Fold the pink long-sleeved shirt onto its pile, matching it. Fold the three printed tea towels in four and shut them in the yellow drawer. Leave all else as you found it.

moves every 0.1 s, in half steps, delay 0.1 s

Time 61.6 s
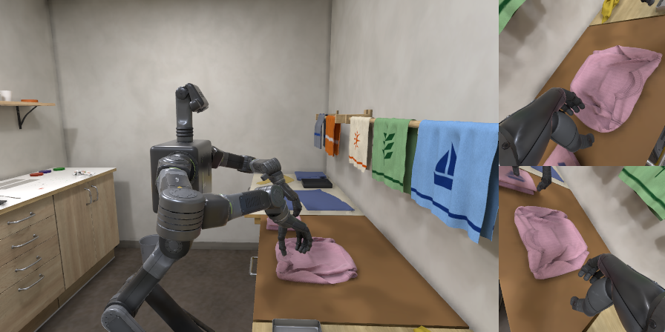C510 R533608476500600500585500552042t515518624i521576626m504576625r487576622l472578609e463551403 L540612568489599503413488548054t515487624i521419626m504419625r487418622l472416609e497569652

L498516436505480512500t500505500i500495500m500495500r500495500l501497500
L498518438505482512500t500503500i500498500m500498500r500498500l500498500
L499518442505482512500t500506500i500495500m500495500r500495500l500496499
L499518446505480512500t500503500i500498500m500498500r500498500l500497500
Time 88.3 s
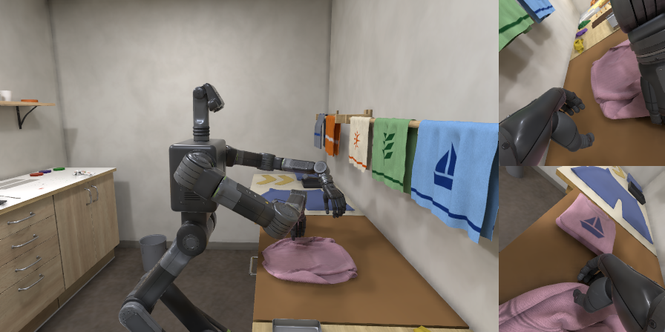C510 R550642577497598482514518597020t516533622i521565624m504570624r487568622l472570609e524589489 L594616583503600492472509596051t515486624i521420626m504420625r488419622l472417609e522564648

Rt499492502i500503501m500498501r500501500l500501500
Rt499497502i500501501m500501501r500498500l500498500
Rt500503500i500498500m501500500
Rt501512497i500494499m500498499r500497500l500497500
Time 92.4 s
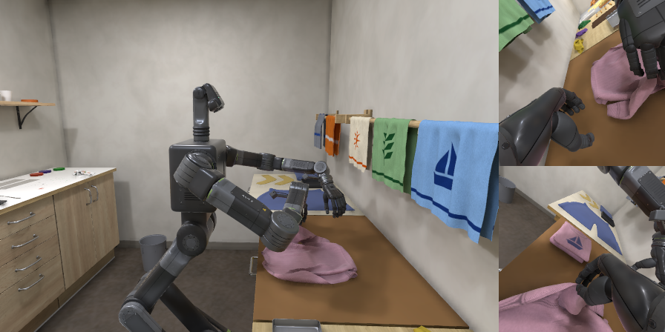C510 R549620565502599511515489598000t514544622i521557625m504557624r487553622l472555609e521588464 L594616583503600492472509596051t515486624i521420626m504420625r488419622l472417609e522564648

R496484466512500499500
R494488474510500499500
R497492484m500499500
hold
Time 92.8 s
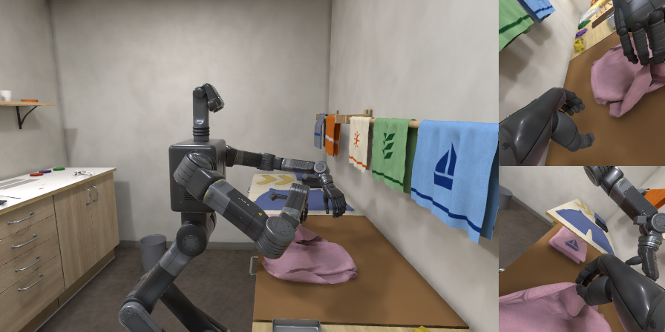C510 R548617559503598520514480597000t514544622i521557625m504557624r487553622l472555609e517589456 L594616583503600492472509596051t515486624i521420626m504420625r488419622l472417609e522564648

R498498498
hold
hold
hold
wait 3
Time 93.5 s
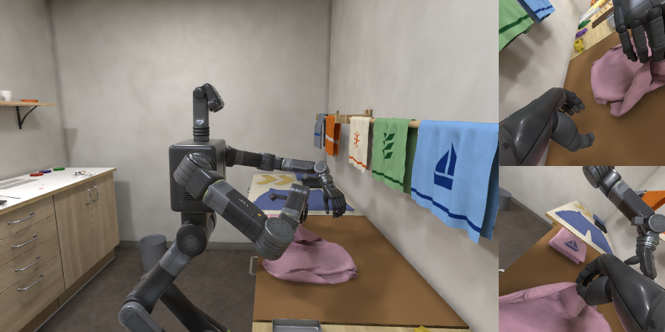C510 R548617559503598520514479597000t514544622i521557625m504557624r487553622l472555609e516589455 L594616583503600492472509596051t515486624i521420626m504420625r488419622l472417609e522564648

R498492496
R498486492502500500500
R497480488
R497476486504500500500
R495472488
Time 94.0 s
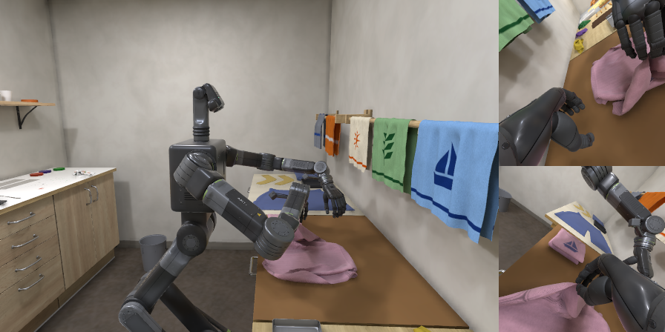C510 R548615558503598521514479597000t514544622i521557625m504557624r487553622l472555609e516589454 L594616583503600492472509596051t515486624i521420626m504420625r488419622l472417609e522564648

R497472488504500498500
R497474486
R497474486504500500500
R495472486504500500500
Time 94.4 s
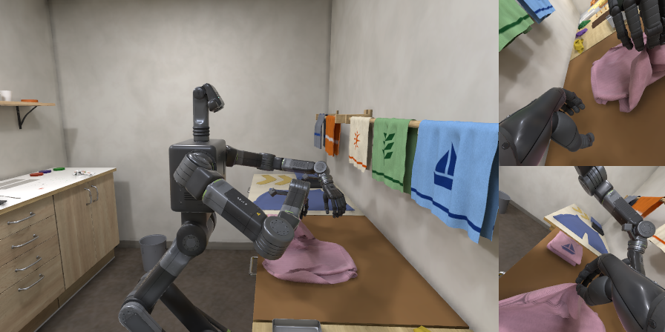C510 R548610556504597523514477596000t514544622i521557625m504557624r487553622l472555609e516587451 L594616583503600492472509596051t515486624i521420626m504420625r488419622l472417609e522564648

R495472488504500500500
R495476488
R497482490502500500500
R498488494
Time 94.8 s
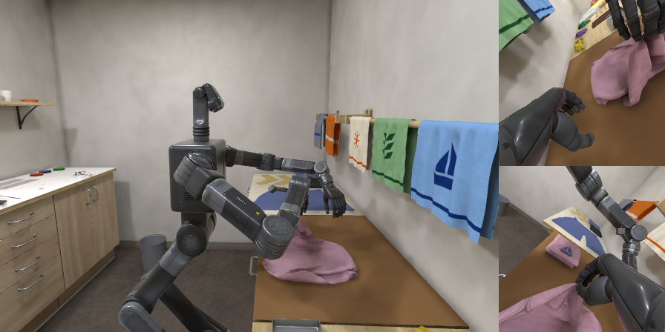C510 R547605554504597525514475596000t514544622i521557625m504557624r487553622l472555609e516586449 L594616583503600492472509596051t515486624i521420626m504420625r488419622l472417609e522564648

hold
hold
hold
hold
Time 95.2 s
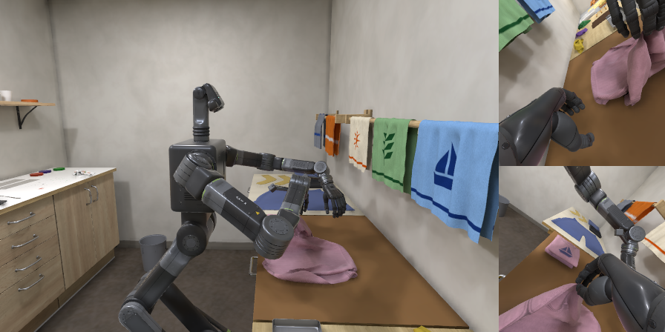C510 R547605553504597526514474596000t514544622i521557625m504557624r487553622l472555609e516585449 L594616583503600492472509596051t515486624i521420626m504420625r488419622l472417609e522564648

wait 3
L496502492m500501500r500501500
L493506484500502500500r500502500l500502500
L488514475500504500500t500495500i500503500m500501500
L486516471500506500500t500498500i500502500m500502500r500502500l500502500
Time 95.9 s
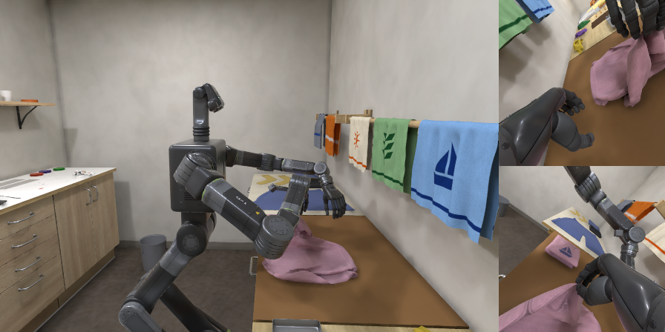C510 R547605553504597526514474596000t514544622i521557625m504557624r487553622l472555609e516585449 L594617581503600491472509596050t515486624i521420626m504420625r488420622l472419609e522565648

L484520467500506500500t500497500i500502500
L484522465500506500500t500493499i500504499m500504499r500502500l500502500
L484526461500506500500t500499500i500502500m500501500
L484526463498508500500t500495500i500504500m500502500r500503500l500502500
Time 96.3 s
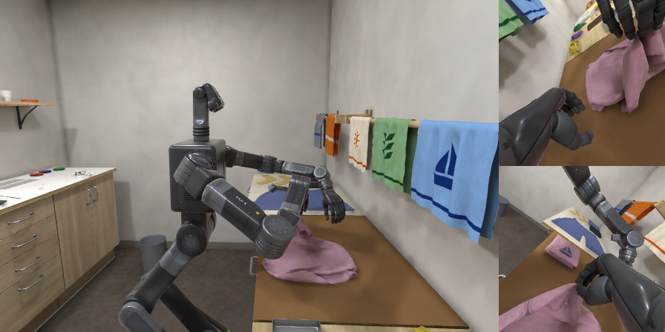C510 R547605553504597526514474596000t514544622i521557625m504557624r487553622l472555609e516585449 L591621575502600491476509597041t515480624i521424625m504423625r488422622l472421609e523567646

L486526465498508500500t500501500i500500501m500500501l500502500
L486526467498508500500t500495500i500503500m500502500r500503500l500502500
L486526471500506498500t500501500i500501500m500501500l500502500
L486526475500506498500t500500501m500503500r500502500l500502500
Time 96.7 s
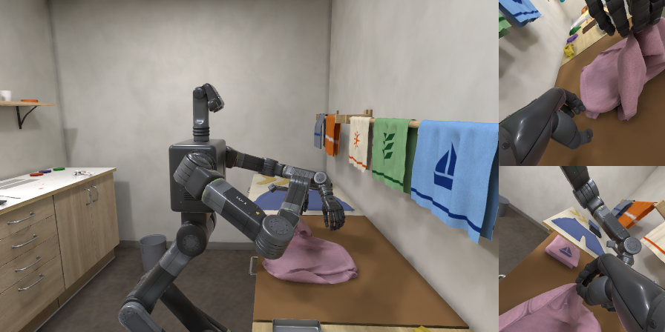C510 R547605553504597526514474596000t514544622i521557625m504557624r487553622l472555609e516585449 L589627568501599490481510598037t515478624i521427626m504425625r488425622l472423609e524571642

L489524477500506500500t500502500
L489526479500506500500m500502500
L491524481
L491526483e503508490
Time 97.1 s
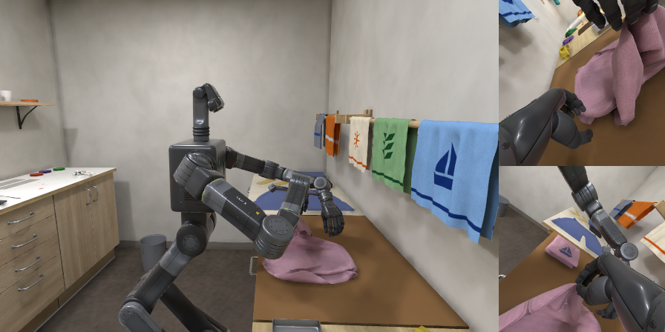C510 R547605553504597526514474596000t514544622i521557625m504557624r487553622l472555609e516585449 L587632564501599490485510598037t515479624i521427626m504427626r488427622l472424609e525574640

L491526485
L491526485
L491524485
L493524486
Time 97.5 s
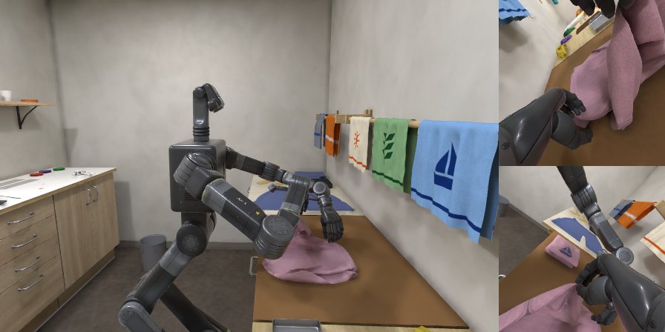C510 R547605553504597526514474596000t514544622i521557625m504557624r487553622l472555609e516585449 L585637561502599490485510598037t515479624i521427626m504427625r488427622l472424609e525576638

L495522490
L496520494
L496514496
L496510496
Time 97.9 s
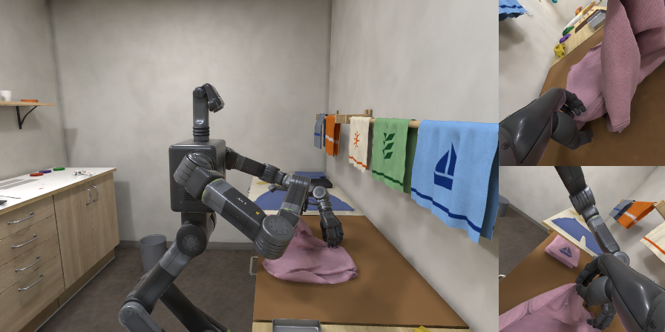C510 R547605553504597526514474596000t514544622i521557625m504557624r487553622l472555609e516585449 L585642560502599490485510598037t515479624i521427626m504427625r488427622l472424609e525578636

hold
hold
hold
Lt500498501i500503500m500502500r500502500l500503500
Lt500498500i500502500m500501500r500506500l500507500
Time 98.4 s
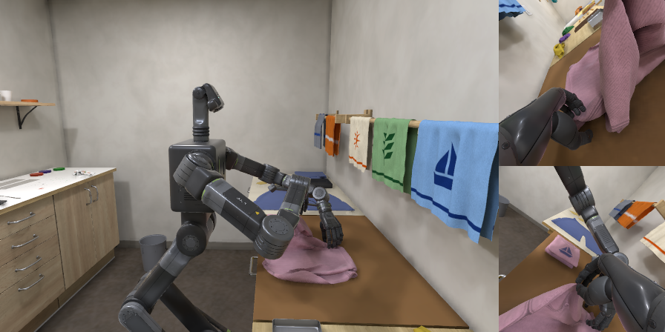C510 R547605553504597526514474596000t514544622i521557625m504557624r487553622l472555609e516585449 L585642559502599490485510598038t515480624i521427626m504427625r488427622l472425609e525579635

Lt500492499i500505499m500502499r500506500
Lt501486497i500507498m500504499r500506500l500505500
Lt501489498i500505499
Lt501491498i500505499m500504499l500502500
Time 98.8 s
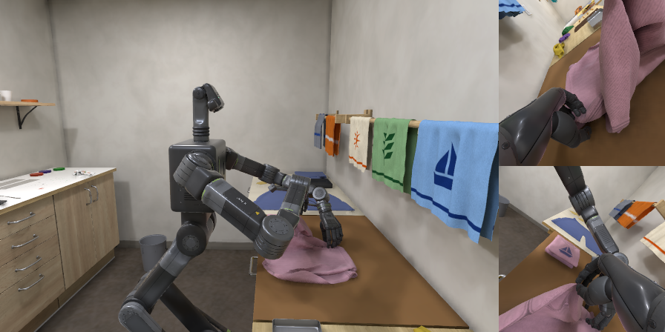C510 R547605553504597526514474596000t514544622i521557625m504557624r487553622l472555609e516585449 L585643559502600490485510598023t516470623i521433624m504431625r488434622l472432609e525579635

Lt500494499i500505500m500503500r500502500l501503500
Lm500503500r500503500
L498498500t500496499i500504499m500503500l500503500
Lt500496499i500504499m500504500r500504500l500503500
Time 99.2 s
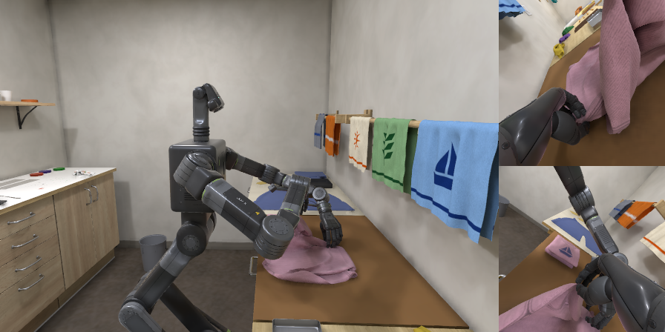C510 R547605553504597526514474596000t514544622i521557625m504557624r487553622l472555609e516585449 L585643559502599490485510598012t516463622i521438624m504435624r488437622l473435609e525579635

Lt500496499i500504499l500503500
hold
Lt500497500i500503500m500502500r500502500l500502500
Li500503500m500502500l500502500
Lt500497500m500502500r500502500l500502500
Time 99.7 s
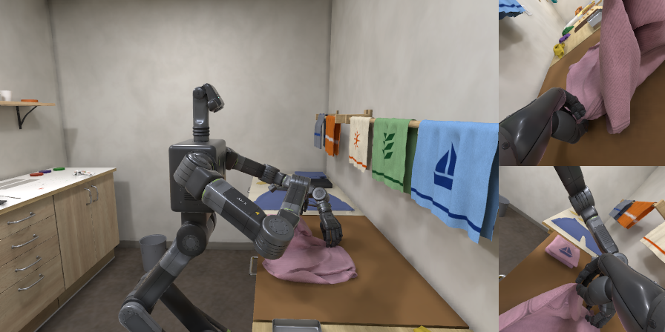C510 R547605553504597526514474596000t514544622i521557625m504557624r487553622l472555609e516585449 L585643559502599490485510598004t516459621i521442624m504439624r488441622l472439609e525579635

Lt500497499i500504499m500503499r500503500l500503500
Lt500496499
Li500504499m500503499l500502500
hold
Li500505499r500501500l500501500
Lt500496499m500502500
Lm500503500r500502500l500501500
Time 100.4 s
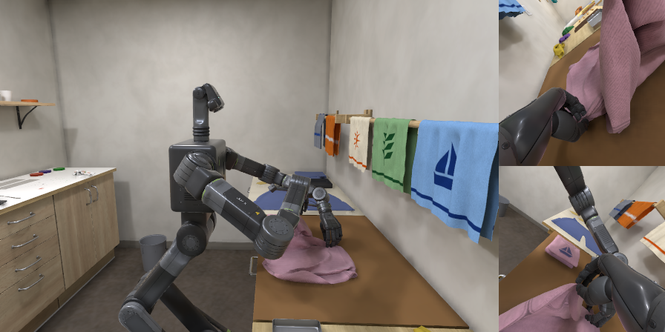C510 R547605553504597526514474596000t514544622i521557625m504557624r487553622l472555609e516585449 L585643559502599490485510598001t516458621i521443624m504441624r488444622l472443609e525579635

Lt500495499l500501500
Li499505498l500501500
Lt500494498i499506498m500503499r500501500l500501500
Lr500501500l500501500
Lt500494498l500501500
Lm500503499
Lr500501500
Li500507498l500501500
hold
Lt500493498m500503499
Lm500504499
Lr500501499
Ll500501500
Lt500492497i500508497r500501500
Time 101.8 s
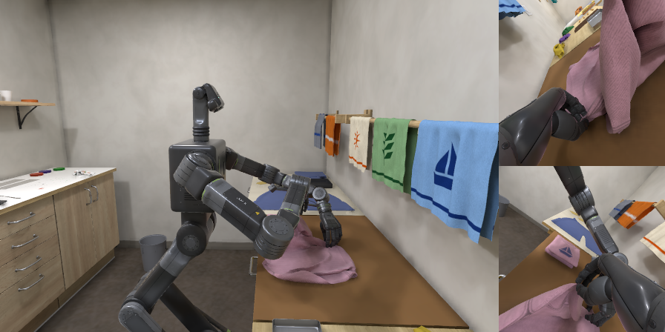C510 R547605553504597526514474596000t514544622i521557625m504557624r487553622l472555609e516585449 L585643559502599490485510598000t516458622i521443625m503443625r488448621l472446609e525579635

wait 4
R498502494502500500500 L498492498
R497504490 L500482498502500500500
R495508482504500500500 L500470496504498502500
R495510478506500498500 L502464494506496502500
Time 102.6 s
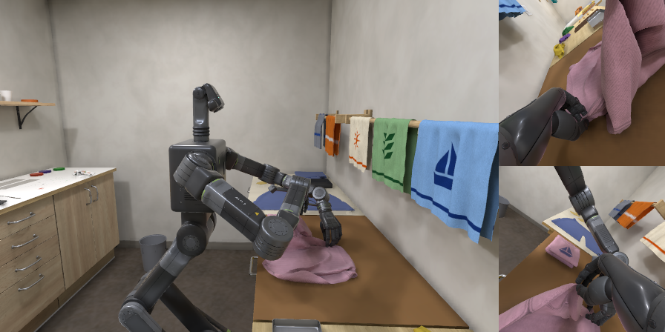C510 R547605553504596526514473595000t514544622i521557625m504557624r487553622l472555609e515586448 L585642559502600490485510598000t517458622i522443625m503443625r488448622l472447609e525578636

R493514476506500498500 L500462494508496502500
R493514476506500498500 L500462492508496502500
R493514476506500500500 L499464490510496501500
R492514474506500500500 L501466486510496501500e519468489
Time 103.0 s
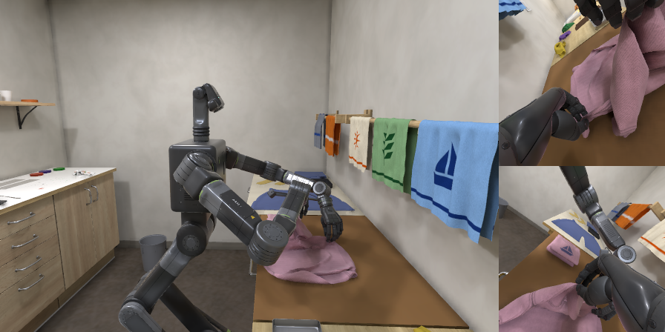C510 R546608549505595530514470594000t514544622i521557625m504557624r487553622l472555609e510588443 L585635558501600495483505598000t517458622i522443625m503443625r488448622l472447609e527574636

R495514476506500500500 L499468480512496503500
R494514474506500500500 L498470474512496503500
R493514476506500500500 L498472468512496503500
R493514476506500498500 L498474466512496501500
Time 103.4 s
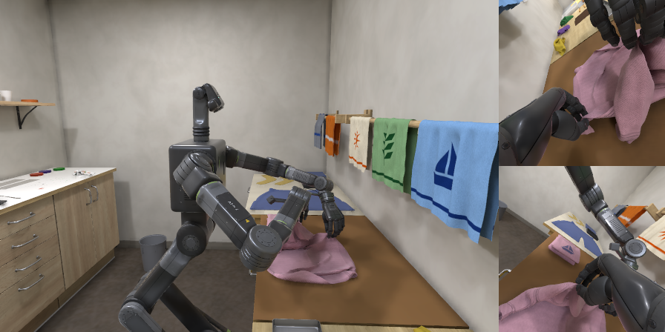C510 R545611544505594534514466593000t514544622i521557625m504557624r487553622l472555609e505589439 L585630555499600502480497598000t517458622i522443625m503443625r488448622l472447609e530568633

R493510482506500498500 L498480470510496501500i499508498
R495508486e485498485 L497484476508496502500
R498504492 L499490486r500501500
Lt500491497m501504498l500501500
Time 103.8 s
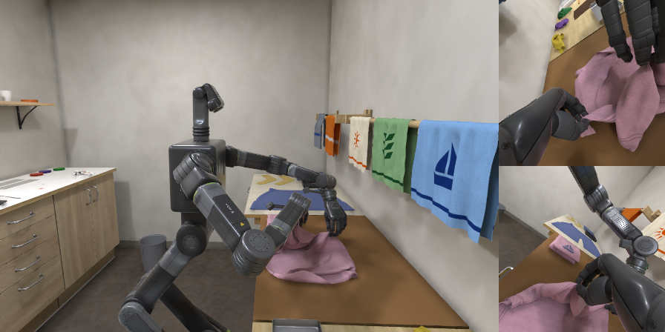C510 R544613541506593537514462592000t514544622i521557625m504557624r487553622l472555609e501590435 L585626550497600509477491597000t517459623i522444625m503444625r488448622l472447609e534565628

hold
Li499508497
Lm500504499
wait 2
R496498502 L496498500r500501500
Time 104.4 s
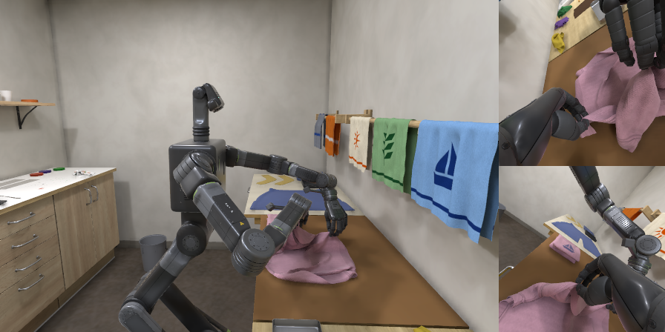C510 R545614540506593537514463592000t514544622i521557625m504557624r487553622l472555609e501590435 L585625549497599510477490597000t516459623i521444625m504445625r488449622l472448609e534565627

Lt500492497
Li499507498
R498498502 Lt500493498
Lm500503499
Lt500494498i500506498l500501500
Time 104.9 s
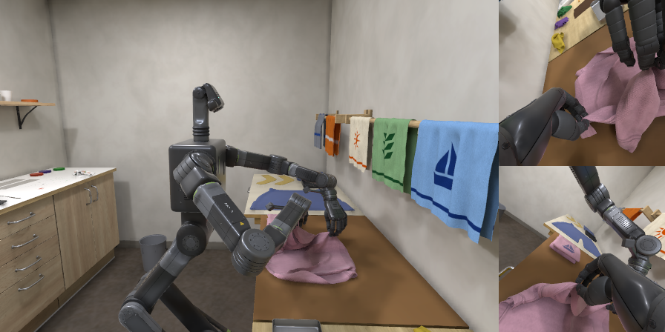C510 R544614540506593537514463592000t514544622i521557625m504557624r487553622l472555609e501590435 L585625549497599510477490597000t516460623i520444626m504445625r488450622l472448609e534565627

Lr500501500
Lt499496499i500505498
Lt499498499i500504498m500502499
Lt499499500i500503499
Lm500501500
Lt500497499i500503499
Lt500498499
hold
Lt499499500i500502500
L498496500t499498500
R496500496502500500500 L496490498
R495502490 L494484496502500500500l501501500
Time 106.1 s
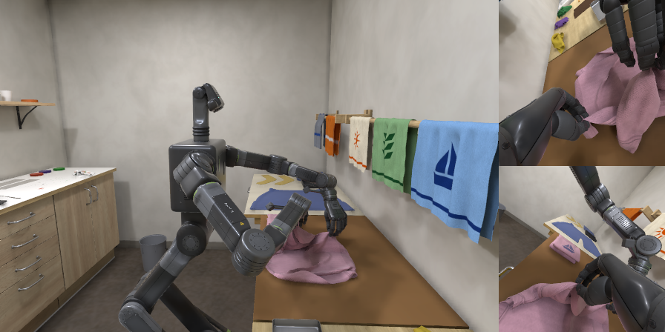C510 R544614541506593537514463592000t514544622i521557625m504557624r487553622l472555609e501590435 L585625549497599510477490597001t516462624i521445626m504446626r488451622l472449609e534565627

R493504484504500500500 L492476492504498500500r500501500
R491506483506500500500 L489474489
R489510479508500500500 L491474485504498500500t500499500
R489512477508500500500 L491480483506498500500
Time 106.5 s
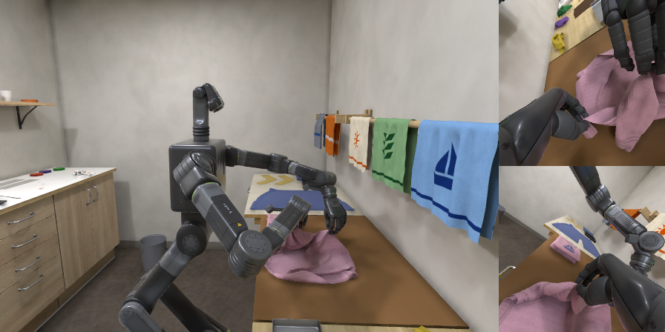C510 R544615538506592539514460591000t514544622i521557625m504557624r487553622l472555609e498590433 L584622548497599511476488596001t515461624i521445626m504446626r488452622l473449609e535562627

R489514477506500500500 L493488476508498502500
R491514477506500498500 L494498472508500502500l500501500
R491514477508500498500 L496506470508500502500
R491516477508500500500 L498510468508500502500
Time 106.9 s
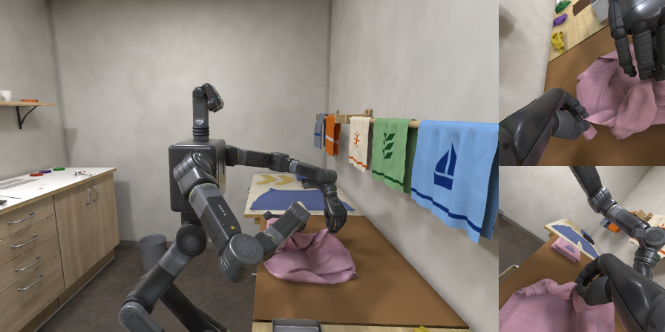C510 R542617534506590543513456589000t514544622i521557625m504557624r487553622l472555609e493591429 L583620544496599516475484596001t515462625i521446626m504446625r488452622l473450609e537561623

R493516476506500500500 L498514468508500502500
R495516478506500500500 L496518468508500502500e511496457
R495518478506500500500 L496520470508500502500
R493518480506500500500 L496518474508500502500
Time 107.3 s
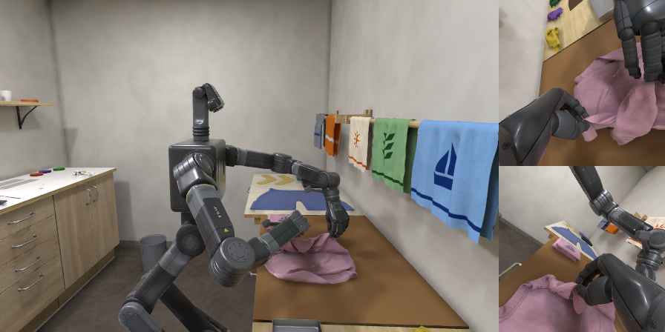C510 R541620529507588547513452587000t514544622i521557625m504557624r487553622l472555609e487592427 L582623538495598521476478595001t515462625i521446626m504446625r488452622l473450609e539561615

R495518478 L497518478508500502500
R495520480504500500500 L499522480508500502500
R495520480504500498500 L501526480508500502500
R495520482506500498500 L501528482508500502500
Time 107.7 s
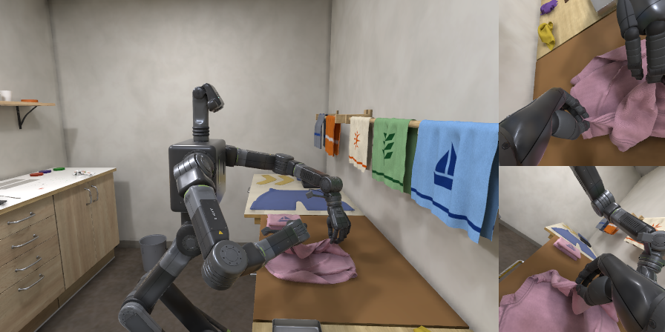C510 R540624525507586550513449585000t514544622i521557625m504557624r487553622l472555609e482593425 L582627533494596527476473593001t515462625i521446626m504446625r488452622l473450609e540561608

R497518482 L499526486508500502500
R497518486504500500500 L499524490506500502500
R497514490 L500520494506500502500
R498510492502500500500 L500514496
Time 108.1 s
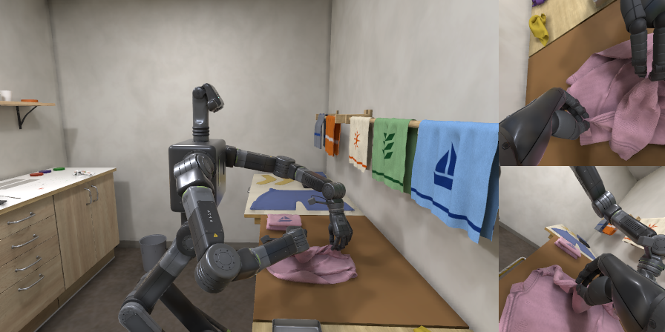C510 R540628522508584553513446583000t514544622i521557625m504557624r487553622l472555609e478595425 L582632530492595532477467592001t515462625i521446626m504446625r488452622l473450609e540563601

R498504496 L500508498
hold
L498498502
hold
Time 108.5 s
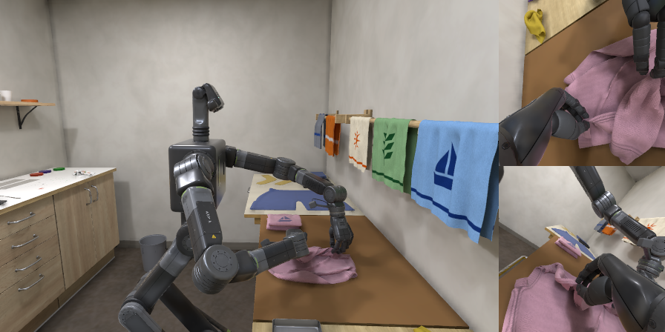C510 R539630520508584554513445583000t514544622i521557625m504557624r487553622l472555609e477596425 L583635529492594533477466591001t515462625i521446626m504446625r488452622l473450609e540564598

hold
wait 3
L498498504
hold
hold
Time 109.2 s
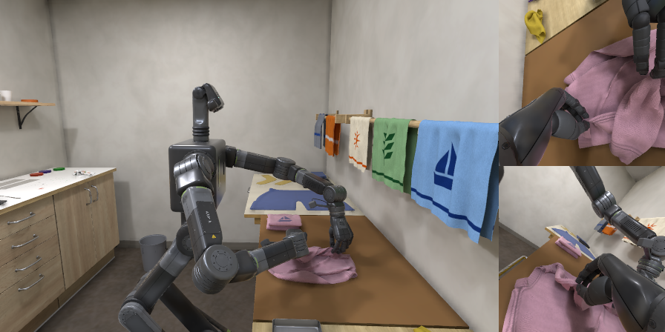C510 R539630520508584554513446583000t514544622i521557625m504557624r487553622l472555609e477596425 L583635530492594533477466591001t515462625i521446626m504446625r488452622l473450609e540564599

hold
R494500498 L500500502
R490500493 L500502502
R483504487e487490487 L500506504
R479506485 L500508504498500500500
